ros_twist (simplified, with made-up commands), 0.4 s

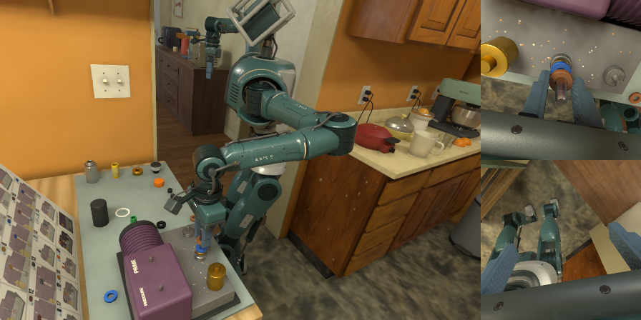R 252 -243 346, 0 0 -100, 0 -100 0, 110. L 179 591 125, 0 0 -100, 50 -87 0, 27. Base. Camera 157 1067 604, -8 -88 -47, -99 1 13

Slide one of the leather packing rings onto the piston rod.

right_twist: {linear: {x: 0.000, y: 0.000, z: 0.000}, angular: {x: 0.00, y: 0.00, z: 0.00}}
right_gripper: {position: 0.110}
left_twist: {linear: {x: -0.001, y: 0.001, z: -0.043}, angular: {x: 0.00, y: 0.00, z: 0.00}}
left_gripper: {position: 0.022}
cmd_vel: {linear: {x: 0.000, y: 0.000}, angular: {z: 0.000}}
